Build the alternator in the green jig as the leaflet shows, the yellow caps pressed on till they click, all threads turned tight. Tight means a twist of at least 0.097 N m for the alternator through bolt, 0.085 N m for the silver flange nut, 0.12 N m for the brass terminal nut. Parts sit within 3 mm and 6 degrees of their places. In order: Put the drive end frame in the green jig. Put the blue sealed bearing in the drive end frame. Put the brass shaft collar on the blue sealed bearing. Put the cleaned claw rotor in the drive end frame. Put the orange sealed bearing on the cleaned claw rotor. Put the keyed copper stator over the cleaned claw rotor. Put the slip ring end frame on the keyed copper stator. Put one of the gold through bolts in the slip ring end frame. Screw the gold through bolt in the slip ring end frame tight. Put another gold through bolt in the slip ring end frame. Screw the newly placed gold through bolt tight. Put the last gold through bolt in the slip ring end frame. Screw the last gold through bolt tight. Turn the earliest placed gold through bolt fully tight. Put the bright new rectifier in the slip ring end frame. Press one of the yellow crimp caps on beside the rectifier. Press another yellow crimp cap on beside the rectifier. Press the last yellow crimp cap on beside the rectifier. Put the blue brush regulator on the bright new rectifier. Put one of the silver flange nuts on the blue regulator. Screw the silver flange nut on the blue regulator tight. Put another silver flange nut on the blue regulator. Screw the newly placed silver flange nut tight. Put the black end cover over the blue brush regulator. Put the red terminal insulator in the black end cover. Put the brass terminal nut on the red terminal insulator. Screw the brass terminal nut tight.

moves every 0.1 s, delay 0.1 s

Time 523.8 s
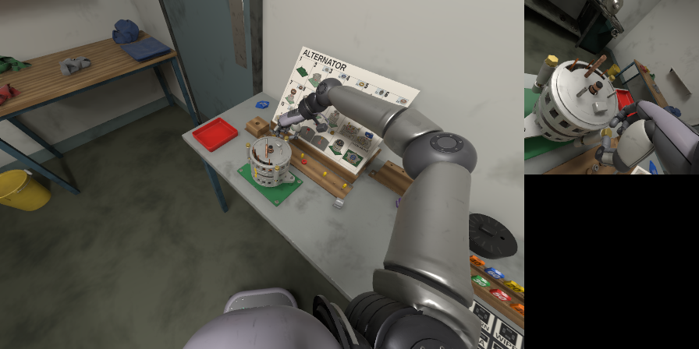C555 R524617370500600500402500522008t514524590i515553592m506536562r491534555e577563301 E494554

Rt500499500i501495500
Ri501495500
Ri501495500
Rt500505498i500496497
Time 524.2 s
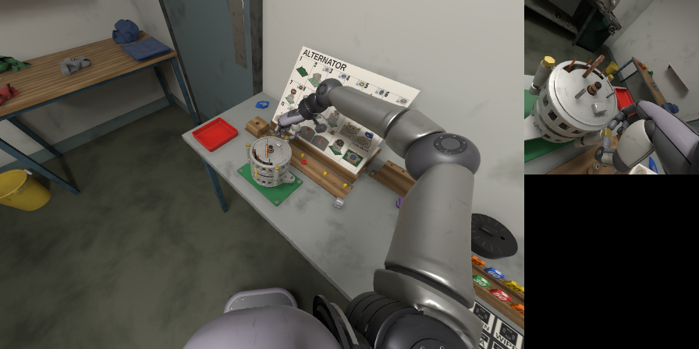C555 R524617370500600500403500524006t514523590i516548592m506536562r491534555e578563301 E494554

Rt502517492i503486489m500500498r500500498
Rt504527483i506478479m500500497
Rt505531476i508474471r500500498
R500499499500505500500m500500497r500500498
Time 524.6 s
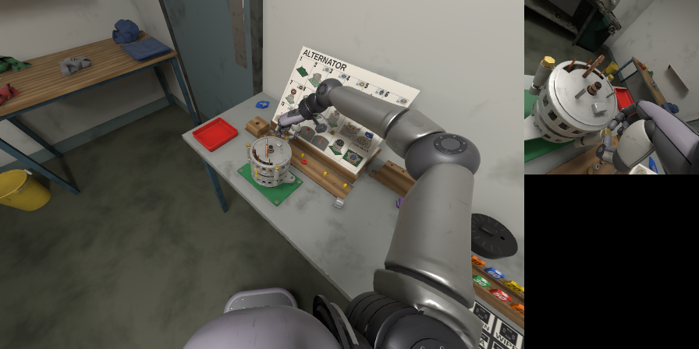C555 R524617370500600500403500524003t515526590i515548592m506537560r491534553e578563301 E494554

R500500499500513500500t506532474i509471469m500500497r500500498
R499500499500520500500i509470468r500500498
R499500499500523500500i509470467m500500497r500500498
R499500500500524500500
